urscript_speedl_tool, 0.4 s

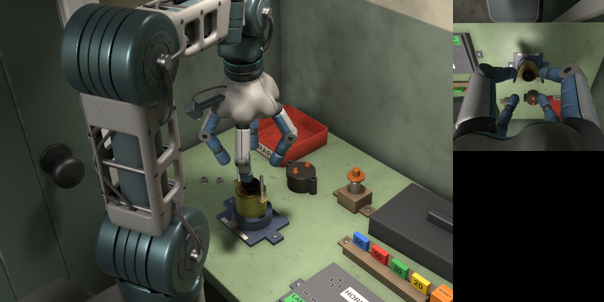R -6 622 837, 0 100 0, 14 0 99, 64, tips 0 -42 157, 41 0 157, 0 42 157, -42 0 157. Camera 767, -4 59 81, 100 7 0

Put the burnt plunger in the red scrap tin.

speedl(in_tool([0.001, -0.002, 0.005, 0.00, 0.00, 0.00]), a=5)
rq_move(152)
set_thumb([0.000, 0.000, 0.000])
set_index([0.000, 0.000, 0.000])
set_middle([0.000, 0.000, 0.000])
set_ring([0.000, 0.000, 0.000])
